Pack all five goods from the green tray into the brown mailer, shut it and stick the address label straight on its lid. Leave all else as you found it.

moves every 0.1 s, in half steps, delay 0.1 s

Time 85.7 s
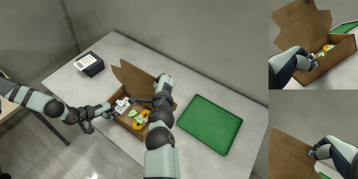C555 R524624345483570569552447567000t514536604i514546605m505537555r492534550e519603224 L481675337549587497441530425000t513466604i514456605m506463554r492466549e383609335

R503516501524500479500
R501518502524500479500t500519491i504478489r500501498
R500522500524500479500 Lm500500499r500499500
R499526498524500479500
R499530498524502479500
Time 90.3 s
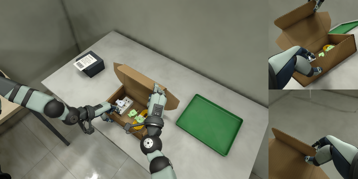C555 R521632341499541591530413540024t512515604i513566605m505536562r492534555e528617221 L481675337549587497441530425024t513486604i513435605m506464561r492466554e383609335

Lm499500502
hold
Lm500500501
hold
R499498498m500500499 L497496499
R498492487 L493488500
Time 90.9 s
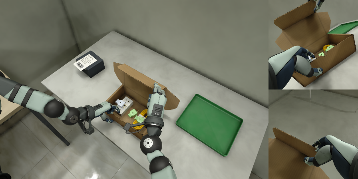C555 R521632341499541591530413540025t512514604i513566605m505537565r492534555e528617221 L481675337549587497441530425026t513487604i513434605m505463563r492466555e383609335

R500488471 L486478500
R509484456497500507500m500499498 L478466503499502498500
R519484446493496514500 L472460509496502498500
R531490453488494522500 L470460523492500496500
R540500466486492529500 L468462538489502495500
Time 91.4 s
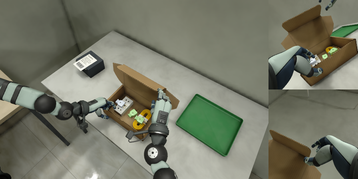C555 R524629331494545589536417543025t512513604i513566605m505536563r492534555e529616211 L476667339550586495441529425026t513487604i513434605m505463563r492466555e375607334

R543504474484492530500 L466464554484502494500
R543506474484492530500 L465466562480502492500
R542504472484492530500 L463466563479502490500
R543506471484494530500 L463468563478502488500
R542508477484494530500 L464468565478504488500e463534503
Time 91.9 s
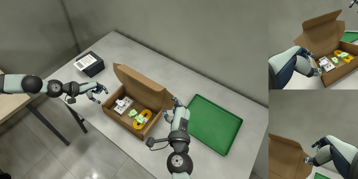C555 R536631323474553581553438558025t512513604i513566605m505536563r492534555e529616201 L467658354556580479442521421026t513487604i513434605m505463563r492466555e357614335

R539510483486492529500 L467470565479504490500e476530504
R538514489484492530500 L475472570479502490500
R535516496484492530500 L485474568476502489500
R532518505486492529500 L498474569476504489500
R531522513486492529500 L508478569476504489500
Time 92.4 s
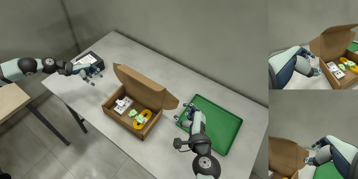C555 R546635320453554570563465569025t512513604i513566605m505536563r492534555e530618201 L460650372563567461441509420026t513487604i513434605m505463563r492466555e352621336

R530526523486492529500 L519482569476502489500
R526528528484494530500 L528484568478502488500
R526528531484494530500 L535488563478502488500
R524528529486492529500 L536490558479502490500
R519524526489494524500 L532490548483500492500
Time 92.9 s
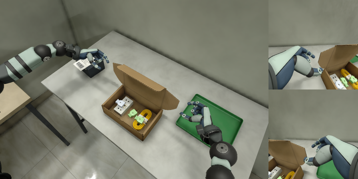C555 R554643328434547558563495577025t512513604i513566605m505536563r492534555e531621217 L468645390568550446439497421026t513487604i513434605m505463563r492466555e369623341

R513520520491496518500 L526492538487500492500
R506508508495498511500 L511494519494500494500
hold
R497496495
L498496497
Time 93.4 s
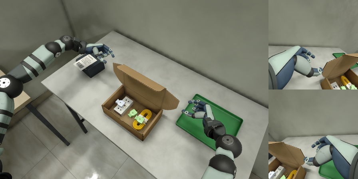C555 R556646331427542553561506579025t512513604i513566605m505536563r492534555e530627228 L472644397569543442438494422026t513487604i513434605m505463563r492466555e384628343

hold
hold
hold
hold
hold
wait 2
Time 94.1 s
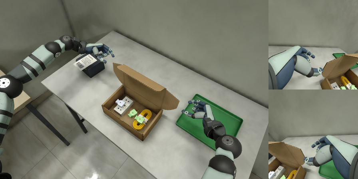C555 R556646331427542554561506579025t512513604i513566605m505536563r492534555e530627228 L472644398569543442438494421026t513487604i513434605m505463563r492466555e384628343

L497500495
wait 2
L498498497
hold
R489500502502498499500t500503500i500497500 L502500489t500496500i500503500
R477500508503498498500t500505500i500496500 L509504474502498499500t500495500i500504500
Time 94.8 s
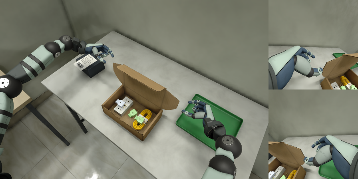C555 R556646331427542554561506579025t512513604i513566605m505536563r492534555e530627228 L472644397569543442438494421026t513487604i513434605m505463563r492466555e383628343

R467502512505498497500i500496500 L513506465502498496500i500504500
R467504512t500504500i500496500 L514508464502498496500t500496500i500504500
R470508516t500503500 L518512466503500498500t500497500i500504500
R471512517502500499500t500503500i500497500 L523514470t500497500
R477510513t500503500i500497500 L520512479500500500500t500497500i500504500
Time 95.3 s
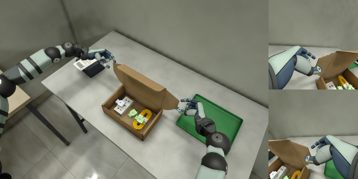C555 R549648335427542554560503580017t513519604i513561605m505536562r492534555e530626227 L476646390571543444439497421017t513481604i513440605m506463563r492466555e377628343

R489504505t500503500 Lt500497500
Rt500503500i500497500 Lt500497500i500503500
Rt500504500 L498498497t500497500i500503500
Ri500497500 Lt500497500i500503500
Rt500503500 Lt500496500i500503500
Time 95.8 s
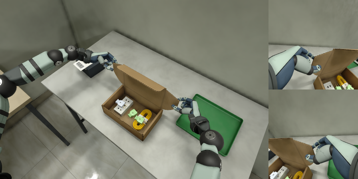C555 R546649337427542554560502580011t513523604i513557605m505536562r492534555e530627228 L479648387571543444439497421011t513478604i513444605m506463563r492466555e377628343

Rt500503500i500497500 Li500503500
Rt500503500i500497500 Lt500497500i500504500
Rt500504500 Lt499497500
Ri500497500 Lt499496500i500504500
Rt500504500i500497500 Lt500496500i501504500
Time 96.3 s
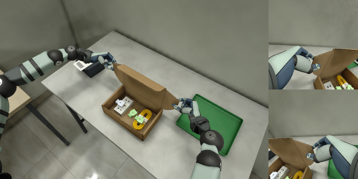C555 R546649337427542554560502580004t513528604i513553605m505536562r492534555e530627228 L479648387571543444439497421004t513473604i513449605m506463563r492466555e377628343

Rt500504500i500497500 Lt500496500i500504500
Ri500497500 Lt500496500i500504500
Rt499504500i500497500 Lt500496500i500504500
Rt499499500i500496500 Lt500496500i501505500
Lt500496500i500499500
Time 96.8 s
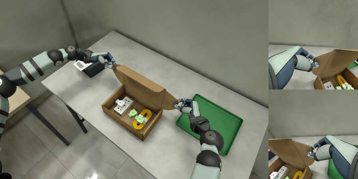C555 R546649337427542554560502580000t513533605i513549605m505536562r492534555e530627227 L479648387571543444439497421000t513467604i513454606m506463563r492466555e377628343

Rt500498500i500496501 Lt500495498i501506497m500500499
Ri500496500 Lt501490495i502513494m500500497r500500498
Ri501495499 Lt502484493i504518491
Rt500507499i501493498 Li503516492m500500497r500500497
Rt501514496i501491496m500500498r500500498 Li503515493m500500497
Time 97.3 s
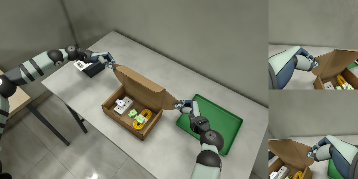C555 R546649337427542554560502580000t512530605i514542605m505536562r492534555e530627228 L479648387571543444439497421000t513466604i514456605m506463560r492466554e377628343

Rt502521492i502487494m500500497 Lr500500498
Ri503484493r500500497 Lm500500497r500500498
Ri503483492m500500497
Ri501482491m500500497r500500498 Lm500500497r500500498
R497496495500504500500t502517493r500500498 L497498495500496500500
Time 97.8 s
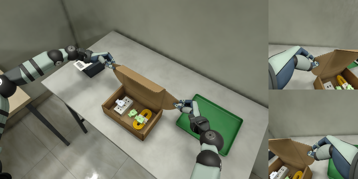C555 R546649337427542554560503580000t513534604i515544606m505536559r492534552e530627228 L479648387571543444439497421000t513466604i514456605m506463556r492466551e377628343

R494498492500512500500i503483492m500500497r500500498 L494498492500488500500m500500498r500499498
R491496489499520498500 L492496488500480500500
R489496488499528498500m500500497r500501498 L490496485502472499500
R487498487500532500500 L491498482503468501500m500499499r500499498
R486498486500532500500 L491498482501466502500e471498496
